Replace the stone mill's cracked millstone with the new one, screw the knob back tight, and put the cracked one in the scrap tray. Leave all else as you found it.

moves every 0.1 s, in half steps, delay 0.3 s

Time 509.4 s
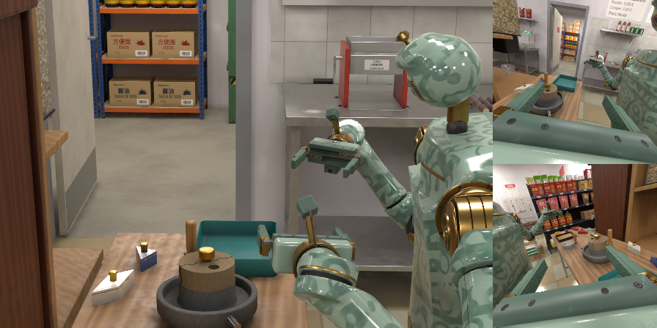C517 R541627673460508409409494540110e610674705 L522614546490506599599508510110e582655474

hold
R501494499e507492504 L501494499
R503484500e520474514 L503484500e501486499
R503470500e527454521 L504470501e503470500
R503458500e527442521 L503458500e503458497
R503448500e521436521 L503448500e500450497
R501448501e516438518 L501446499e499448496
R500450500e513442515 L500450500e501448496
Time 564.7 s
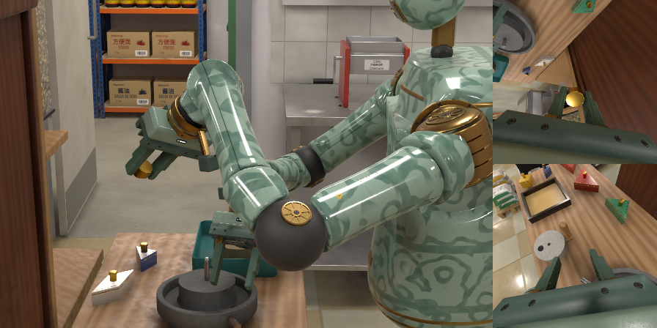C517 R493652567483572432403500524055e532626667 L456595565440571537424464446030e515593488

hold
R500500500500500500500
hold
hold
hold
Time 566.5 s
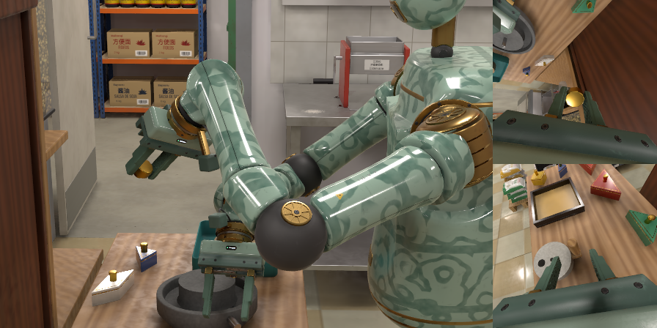C517 R491659553489571430401500515055e531626654 L457595565440571537424464446030e515593488

R497532466
R498522476
R498512487
hold
hold
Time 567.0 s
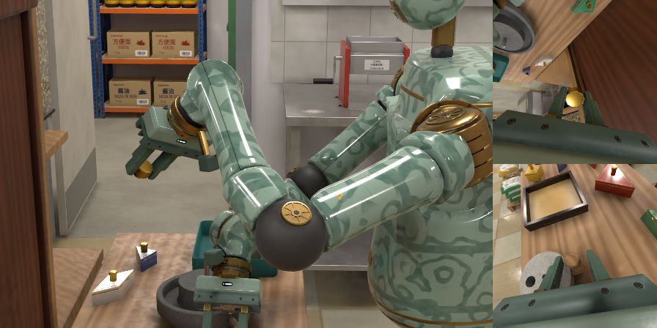C517 R490669542490571430401501515045e533628643 L457595565440571537424464446030e515593488

R501498501499500501467
hold
hold
hold
hold
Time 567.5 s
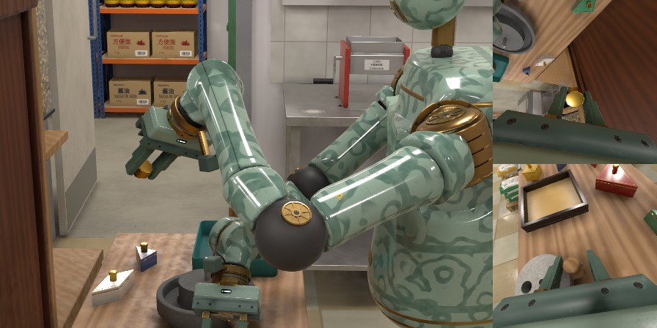C517 R490671541489570430401500515024e533628641 L457595565440571537424464446030e515593488

hold
hold
hold
R500498497
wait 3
R500480500501500499500
R500458500
R500428506499502496500
R497408520499506493500e478476523
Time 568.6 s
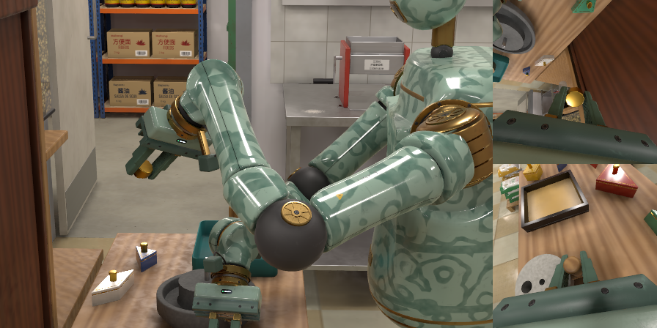C517 R490670541489571430401499515021e533628641 L456595565440571537424464446030e515593488

R488406541500510494500e476476538
R478414560499516496500e478476554
R471432578499522496500
R467444591499526496500
R466454601499528496500
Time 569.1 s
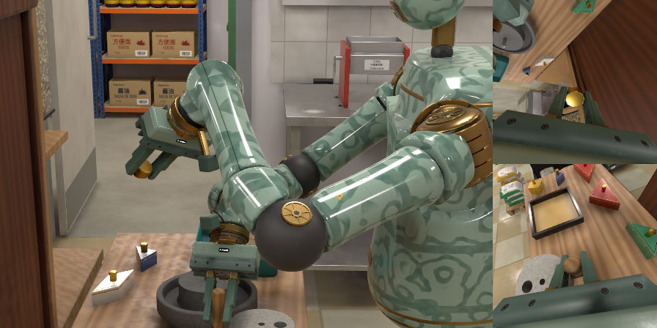C517 R488652546487571431402501520021e528623647 L456595565440571537424465446030e515593488

R464458605499528496500
R463462607499530499500
R463468607499530499500
R465474611499530496500
R466480609499530496500
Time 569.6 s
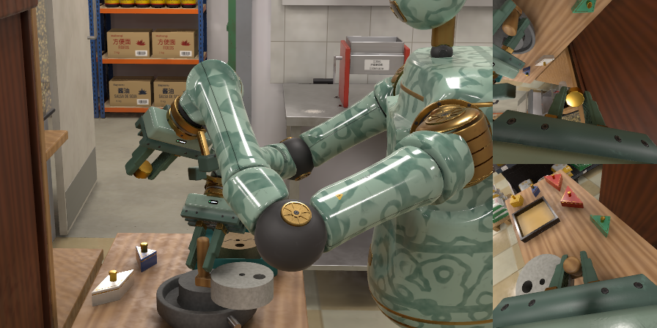C517 R478639574469571436411501545021e528619671 L456595565440571537424465446030e515593488

R467488611499532499500e532502562
R467494611499532499500
R472498604497528497500
R476496588497524497500
R484496565497518497500
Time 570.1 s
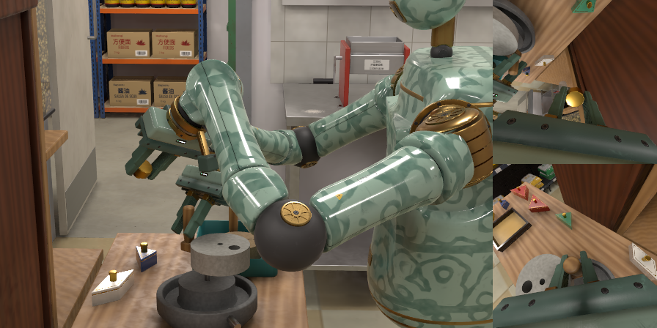C517 R468636604452571448426501568021e535618689 L456595565440571537424465446030e515593488

R491496541497512497500
R496496521
hold
R504494501499502496500
hold
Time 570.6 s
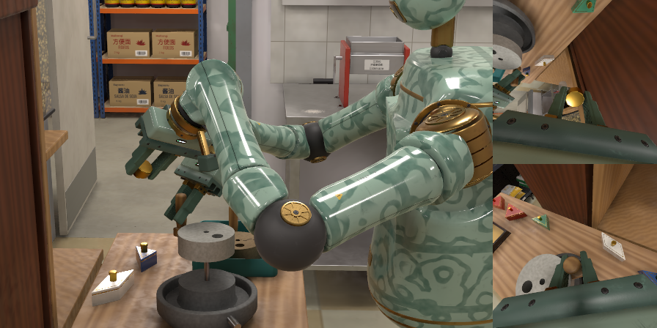C517 R464636619446570454437501577021e540618696 L456595565440571537424464446030e515593488

R504492499496500496500
hold
hold
hold
hold
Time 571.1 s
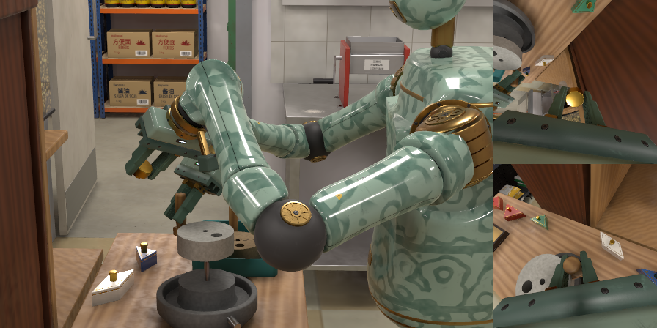C517 R464636619446571455437502578021e540617696 L456595565440571537424464446030e515593488

R506494500496500496500
R506496500
R506496500
hold
hold
hold
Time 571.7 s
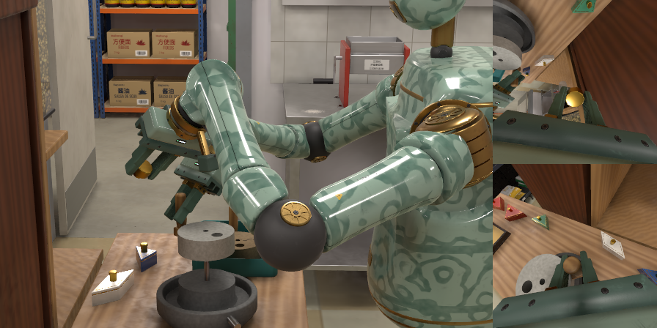C517 R464636619446571454437503578021e540618696 L456595565440571537424464446030e515593488

R504502501499500499500
R506510503
R506514503
R504512501
R503516500
R504518499
R504524499
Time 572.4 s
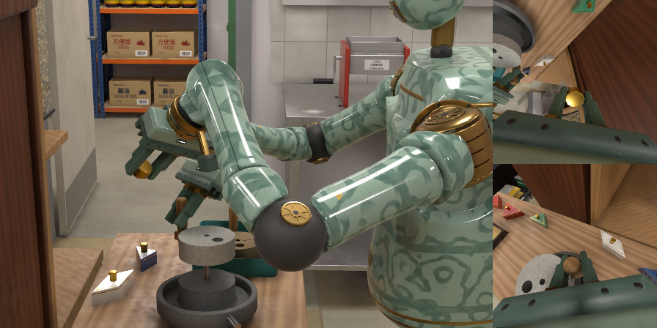C517 R464639619446571455437502578021e542619696 L456595565440571537424464446030e515593488

R506528500
R506530500
R504526499
R503518500
R503510500
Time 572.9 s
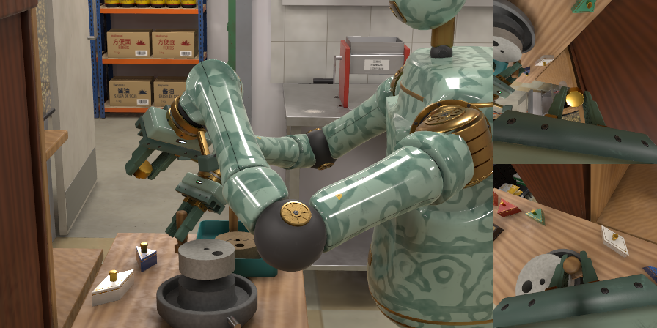C517 R464647619446571455437502578021e544622695 L456595565440571537424464446030e515593488

R504502499
R506498500
R506498500497500497500
hold
R503494500
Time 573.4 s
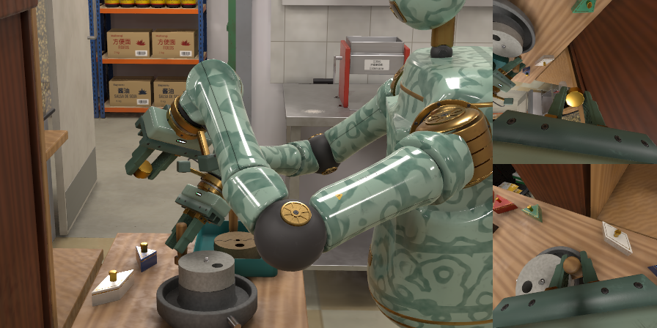C517 R464652619446571455437502578021e545624694 L456595565440571537424464446030e515593488

hold
hold
hold
R503494500497500497500
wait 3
R504494501497500497515 L504498501499502501500
R503498500500500500500 L506504508483518506500
R504498501500500500516 L512512517466538512500
R513494507500500500500 L514520528449560518500
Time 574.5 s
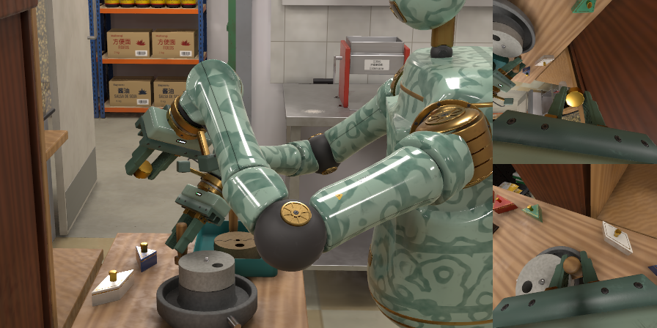C517 R464652619446571454437502578021e545624694 L456595565440571537424464446030e515593488

R521480515500500500508 L517524534438578523500
R534460528 L520528537432588526500
R544444540500500500507 L520528537434590525500
R546434556500504500500 L520526537435592523500
R538436570500510500500 L520526537437592522500
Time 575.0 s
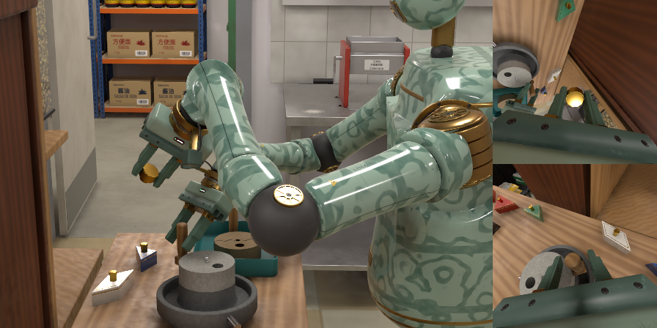C517 R466650621445571455437501578047e547624697 L459600570446576535418443497030e513588490

R515450588501516499500 L520528537438594521500
R494466600503522497500 L520528537442598519500
R483476598503524497500 L519526535444600518500
R481482582501522499500 L519526535446600518500
R487488560503516500500 L520526534449602515500
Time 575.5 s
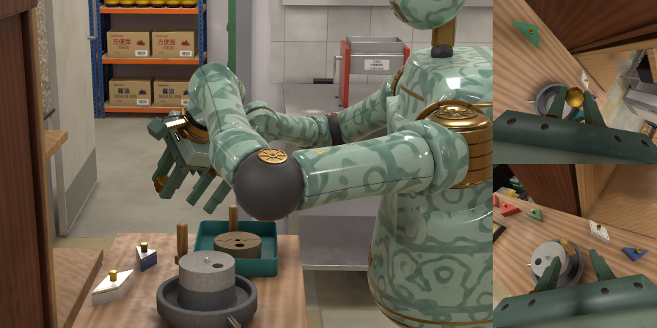C517 R476634637442570459443501582054e555614711 L464608580455585528469455584030e508578497

R492492540503510500500 L522526535451604513500
R496494518500506500500 L520526537453604510500
L519526535456606510500
R500500500 L519526535459608508500
L522526535462610508500
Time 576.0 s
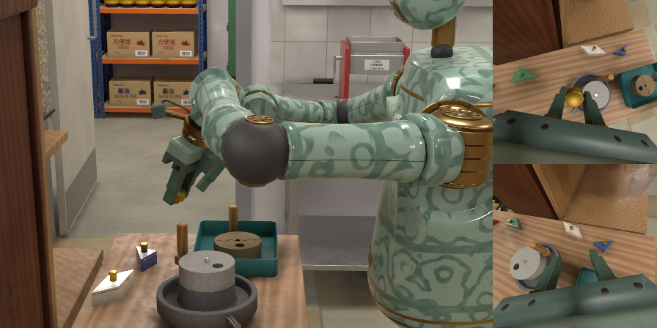C517 R472630656437572470457500590054e561608717 L469616590465591522559503581030e504569507

L522526535463610506500
L520526537465610505500
L519526535470610502500
L520526534472612500500
L520526534475612500500
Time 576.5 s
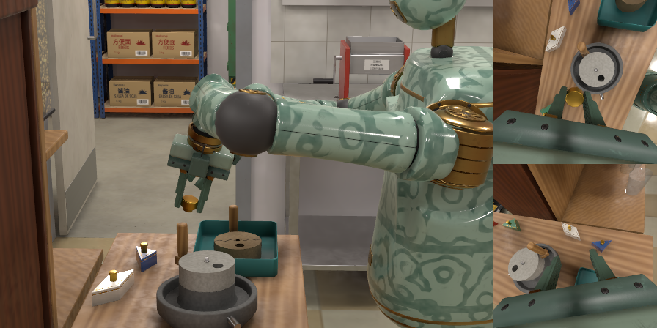C517 R472630657437572471458500591054e561608717 L474623600477596515596525489030e501563521

L519528532477612497500
L516536524480614495500
L511546514482614493500
L509556506484612493500
L506558500489608492500
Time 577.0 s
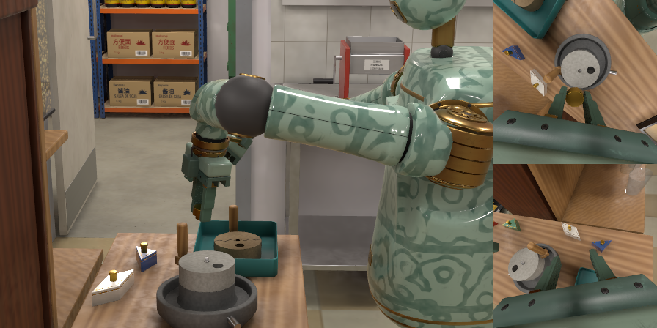C517 R472630657437572471458500591054e561608717 L479631609488599508536512408030e501561536

L503548497493586493500
L503532497496560496500
L503514500497530497500
hold
hold
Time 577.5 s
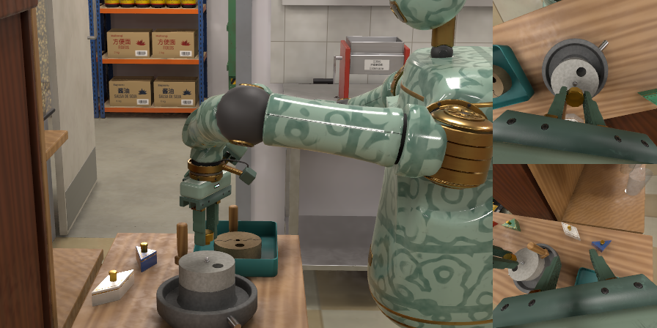C517 R472630657437572471458500591054e561608717 L481645611499600501445501417030e501568544

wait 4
R500498500
hold
hold
hold
L501512499
L501524499
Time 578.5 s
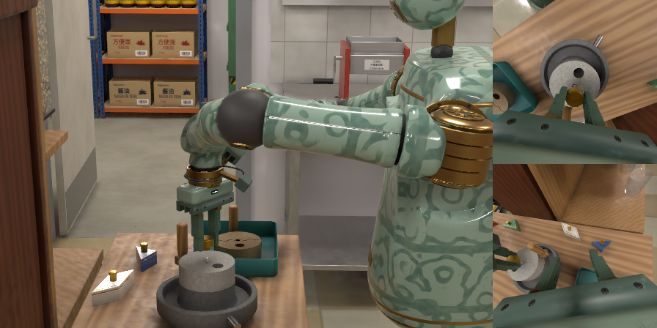C517 R471630657437572471458500591054e561608717 L481647611500600500434500425030e501569546

L503524500
L503518500500502500500
L501504499500510500500
L500492500500514500500
R500500500 L500490500500510500500
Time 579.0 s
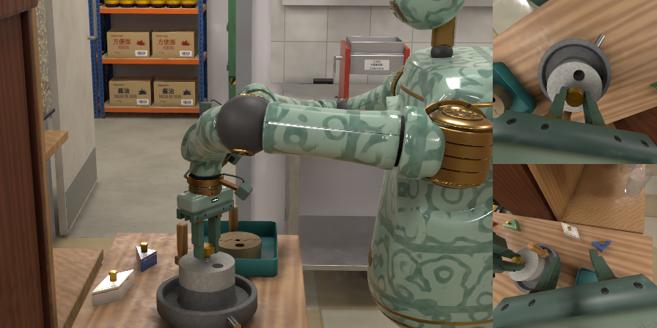C517 R471630657437572471458501591054e561608717 L481652611500600500434500425031e501572546

hold
hold
hold
L501498499
hold
hold
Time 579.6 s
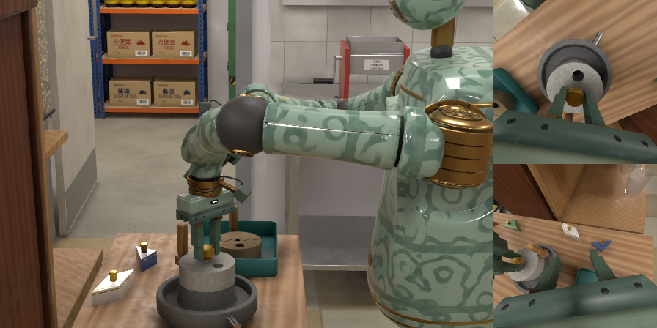C517 R471630657437572471458500591054e561608717 L481652611500600500429500430030e501571546

hold
L501496499499452501515
L500492500499400501500
L500494500501380501500
L501498499501380501500
L501502499500380500500
L503502500500378500500
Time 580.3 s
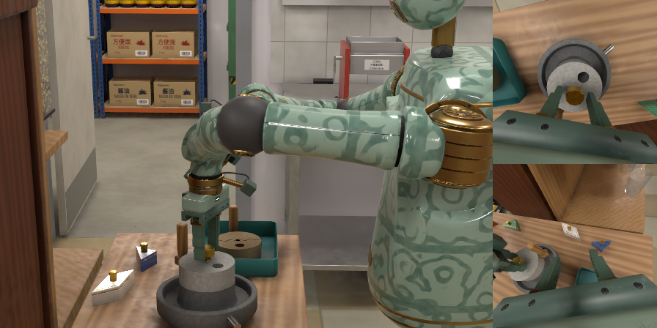C517 R471630657437572471458500591054e561608717 L481651611500600500469500405045e501571546

L501500501499378501500
L500498500499378501500
L500500500500378503500
L501500499501378501500
L501500499501380501500
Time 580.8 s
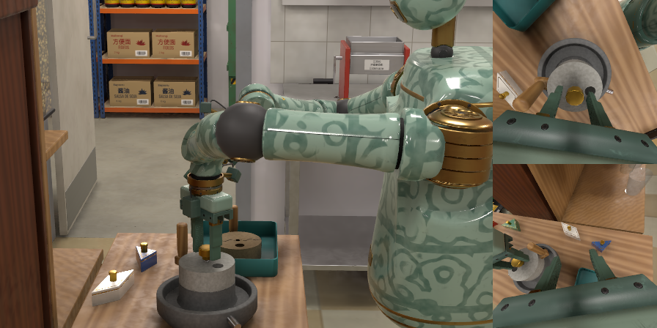C517 R471630657437572471458501591054e561608717 L481651611500600499571500430045e501574545

L501500499500380500500
L501500501499380501500e500522497
L501500501499380501500
L500500500500378503500
L501500499500378503500
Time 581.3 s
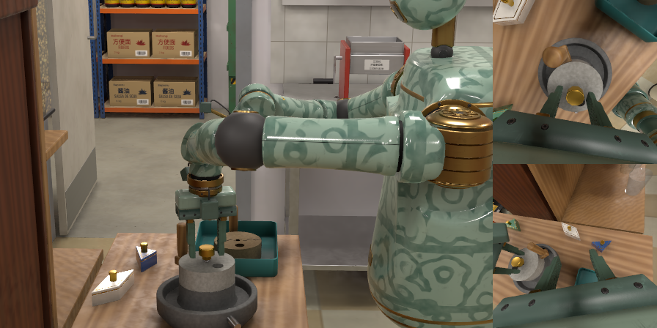C517 R471630657437572471458500591054e561608717 L481651611500600500590500544045e500578544

L501500499501380501500
L501500499500378500500
L500500500500380500500
L501500501499380501500
L501500501499380501500
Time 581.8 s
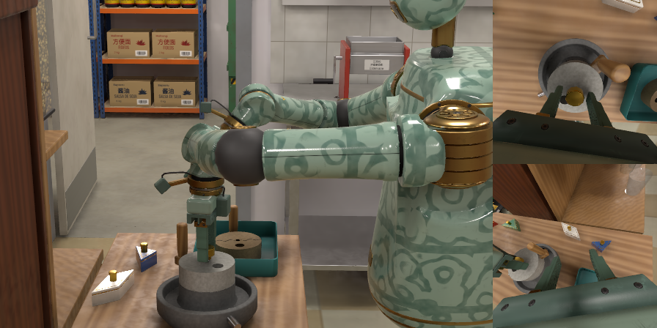C517 R471630657437572471458500591054e561608717 L481652611500600500509500600045e500582542

L503500500501380501500
L501500499500378503500
L501500499499394501476
L500500500500478500500
L500500500501568499500
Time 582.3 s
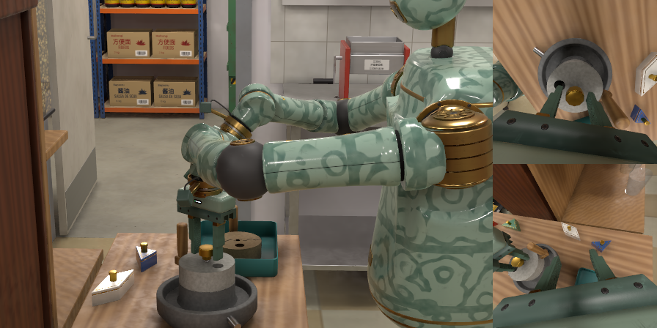C517 R471630657437572471458500591054e561608717 L481652611500600500409500541045e501589541

L500500500501614499500
L500500500499622499500
L500500500499622499500
L500500500499622499500
L500500500499620499500
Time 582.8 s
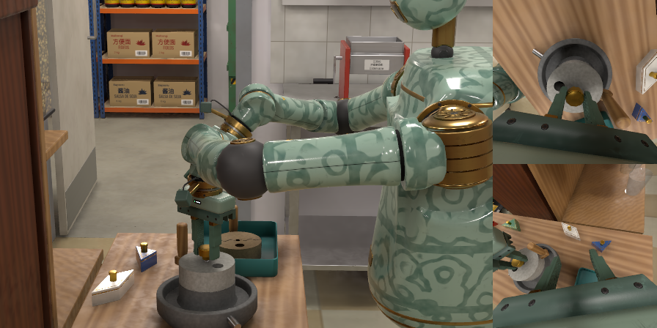C517 R471630657437572471458500591054e561608717 L481652611500600501430500572030e501587541

L500500500500620500500e499486504
L500500500500622500500
L500500500500622500500
L500500500500620500500
L500500500500622500500
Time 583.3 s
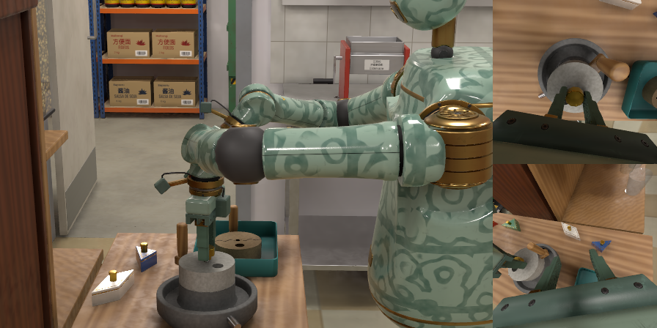C517 R471630657437572471458500591054e561608717 L481652611500600500545500589030e500581543

L500500500500622500500
L500500500499620499500
L500500500499622499500
L500500500500622500500
L500500500501622499500
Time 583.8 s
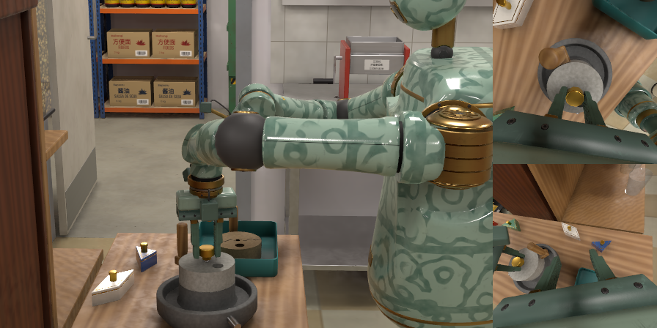C517 R471630657437572471458500591054e561608717 L481652611500600500600500509030e500577544

L501500499500620497500
L501500499499620499500
L501500499499622499500
L501500499499622499500
L501500499499620499500e501496504
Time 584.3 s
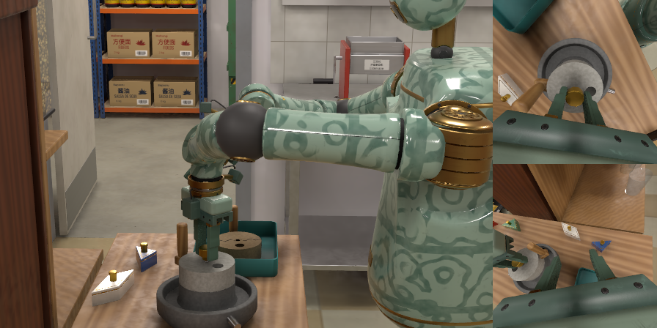C517 R471630657437572471458500591054e561608717 L481652611499600501542501409030e501573545

L501500499499620499500
L501500499499614499500
L500500500497572500500
hold
hold
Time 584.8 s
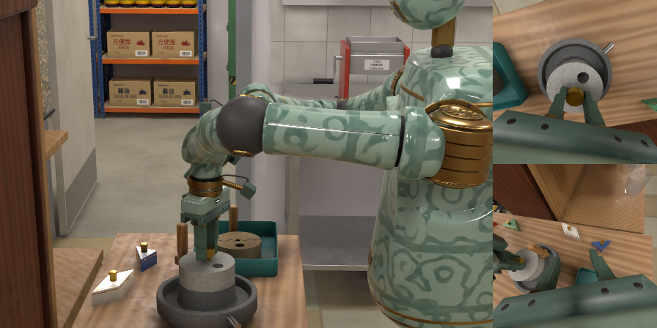C517 R471630657437572471458500591054e561608717 L481652611500600501445501416030e501571546

hold
L501500499499450501516
L501500499499400501500
L500500500500380503500
L500498500500380503500
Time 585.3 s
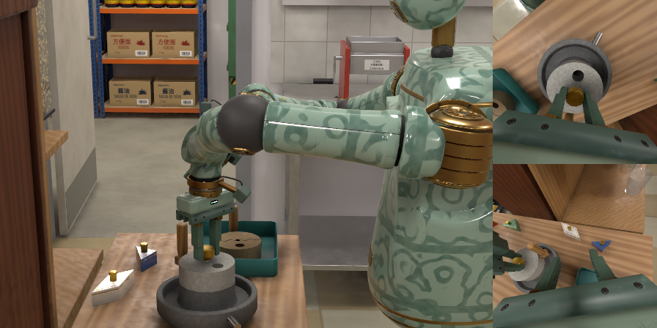C517 R471630657437572471458500591054e561608717 L481652611500600500431500427035e501571546

L500498500500378500500
L501500499500378500500e499516493
L501500499500378503500
L500498500500378503500
L501500501500378500500
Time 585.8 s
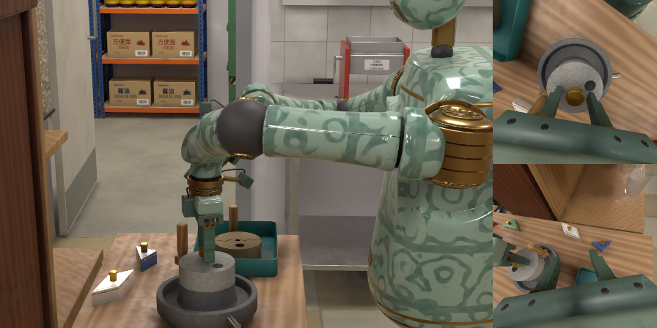C517 R471630657437572471458500591054e561608717 L481652611500600500534500406046e501573546

L501500501500380500500
L501498499500380503500
L501498499500380503500
L501500499501378501500
L500500500500378500500
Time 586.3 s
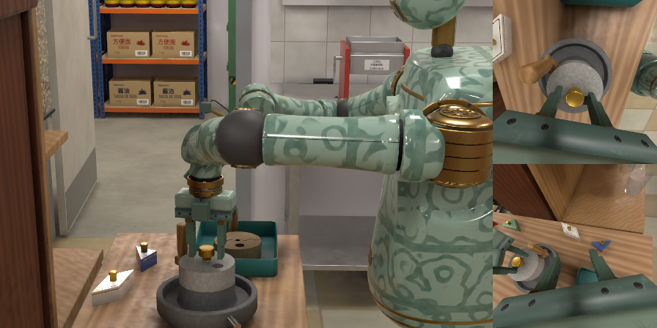C517 R471630657437572471458501591054e561608717 L481652611500600500600500491046e501576545

L500500500500380500500
L500500500499380501500
L501498499499378501500e500522494
L503500500500378503500
L500500500500378503500
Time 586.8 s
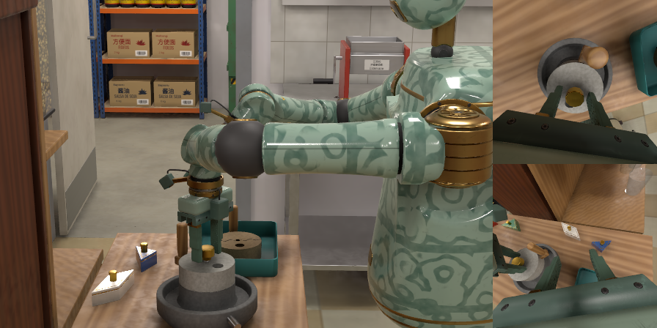C517 R471630657437572471458501591054e561608717 L481652611500600500552500586046e500580543

L500498500500380500500
L503498500500380500500
L503500500499380501500
L500500500500380503500
L500500500501394501475
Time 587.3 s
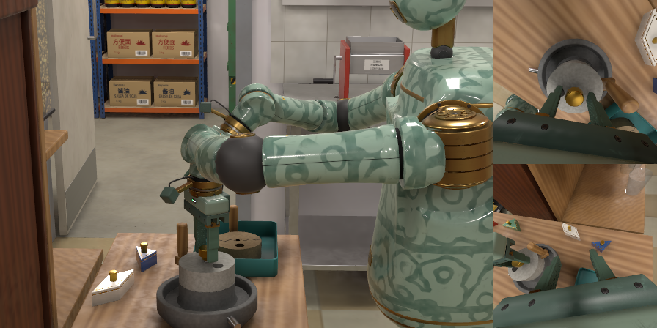C517 R471630657437572471458500591054e561608717 L481652611500600500436500577046e501586542

L501500499500478500500
L501500499499568499500
L500500500500614500500
L500500500500622500500
L500500500499620499500
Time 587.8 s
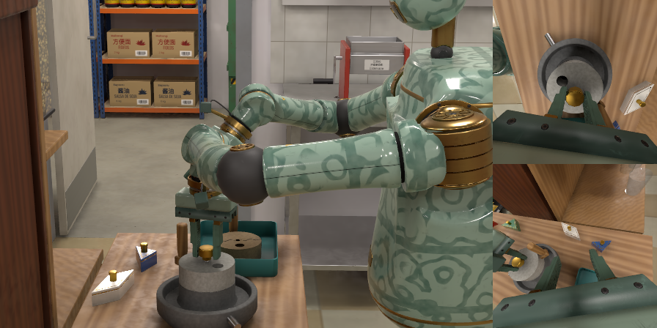C517 R471630657437572471458500591054e561608717 L481652611500600500411500545030e501588542

L500500500499620499500
L500500500499622499500
L500500500499622499500
L500500500499622499500e500488506
L500500500500622500500
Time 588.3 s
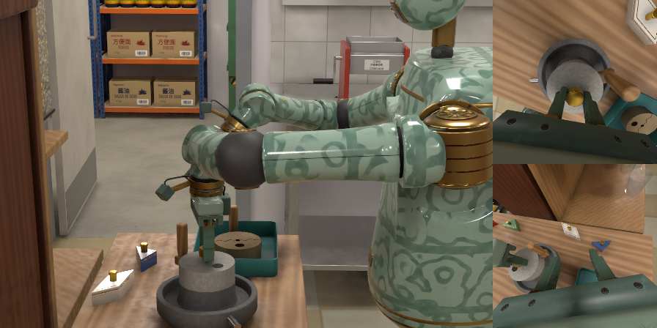C517 R471630657437572471458500591054e561608717 L481652611500600500490500599030e500584542

L500500500500622500500
L500500500500622500500
L500500500500620500500
L500500500500622500500
L500500500499622499500
